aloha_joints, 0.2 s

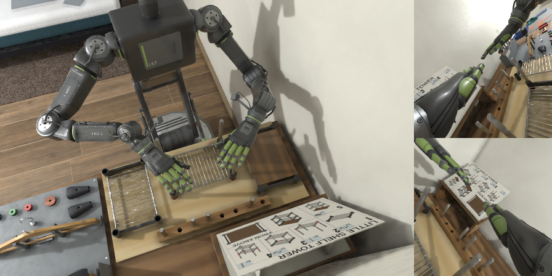R joints 62 52 -65 118 31 -50 50, 547 -127 258, 41 18 -89, 82 36 45, 29, tips 56 104 74, 26 143 96, 4 153 102, -18 145 97, -40 123 85. L joints 40 27 -20 100 70 -67 -24, 550 92 266, 26 -38 -89, -49 74 -46, 29, tips 58 -103 74, 26 -142 98, 4 -150 105, -18 -139 104, -41 -119 89. Torso joints 458. Base. Camera 922 -155 1208, -44 18 -88, 39 92 -1
[0.700, 0.477, -0.357, 1.751, 1.230, -1.173, -0.423, 0.30, 0.058, -0.103, 0.074, 0.026, -0.142, 0.098, 0.004, -0.150, 0.105, -0.018, -0.139, 0.104, -0.041, -0.119, 0.089, 1.078, 0.910, -1.140, 2.061, 0.548, -0.881, 0.877, 0.30, 0.056, 0.104, 0.074, 0.026, 0.143, 0.096, 0.004, 0.153, 0.102, -0.018, 0.145, 0.097, -0.040, 0.123, 0.085, 0.458, 0.000, 0.000, 0.000]

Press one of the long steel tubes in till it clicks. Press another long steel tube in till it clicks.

[0.695, 0.473, -0.360, 1.735, 1.242, -1.167, -0.450, 0.31, 0.055, -0.103, 0.074, 0.027, -0.144, 0.097, 0.004, -0.153, 0.102, -0.018, -0.145, 0.097, -0.040, -0.123, 0.085, 1.071, 0.909, -1.143, 2.053, 0.545, -0.868, 0.873, 0.30, 0.056, 0.105, 0.074, 0.026, 0.143, 0.096, 0.004, 0.153, 0.103, -0.018, 0.145, 0.097, -0.040, 0.122, 0.086, 0.458, 0.000, 0.000, 0.000]
